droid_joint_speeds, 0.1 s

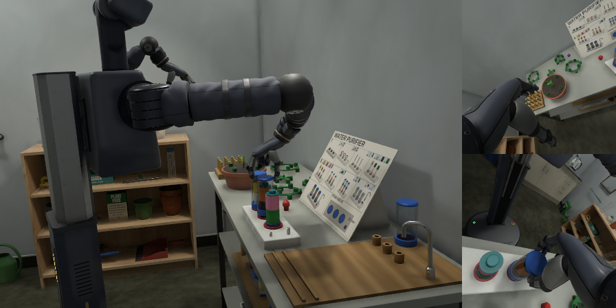R joints 94 34 -109 87 133 -73 -95, 466 -109 164, 0 -1 -100, -71 70 0, 49, tips 15 14 124, 24 79 126, 6 78 125, -10 41 59, -21 40 53. L joints 93 89 -54 120 96 -90 23, 403 378 426, 0 0 -100, -98 18 0, 96, tips 15 12 123, 21 -106 124, 4 -106 125, -13 -107 122, -28 -104 102. Torso joints 712. Base. Camera -261 -1140 502, 50 85 -20, 86 -51 -5

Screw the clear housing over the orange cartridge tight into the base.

[0.33, 0.49, -0.44, 0.79, -0.31, 1.46, 1.73, 0.65, 0.000, 0.000, 0.000, 0.000, 0.000, 0.000, 0.000, 0.000, 0.000, 0.000, 0.000, 0.000, 0.000, 0.000, 0.000, -0.01, 0.02, -0.01, 0.01, 0.00, 0.02, -0.01, 0.00, 0.000, 0.000, 0.000, 0.000, 0.000, 0.000, 0.000, 0.000, 0.000, 0.000, 0.000, 0.000, 0.000, 0.000, 0.000, 0.005, 0.000, 0.000, 0.00]
